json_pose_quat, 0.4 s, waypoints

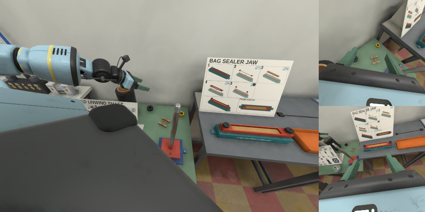R 406 -247 564, 57 57 -59, 71 -71 1, 78. L 425 471 336, 79 -17 -59, -22 -97 -2, 81. Base. Head 46 45. Camera 149 59 660, 49 51 -71, 72 -69 0
{"right": {"position": [0.406, -0.247, 0.564], "rotation": [0.170, -0.824, -0.343, -0.418], "gripper": 0.078}, "left": {"position": [0.425, 0.471, 0.336], "rotation": [0.041, 0.886, -0.105, 0.450], "gripper": 0.081}, "base": [0.000, 0.000, 0.000], "head": [0.804, 0.784]}

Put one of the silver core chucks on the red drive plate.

{"right": {"position": [0.382, -0.112, 0.500], "rotation": [0.235, -0.754, -0.486, -0.374]}, "left": {"position": [0.425, 0.470, 0.336]}}
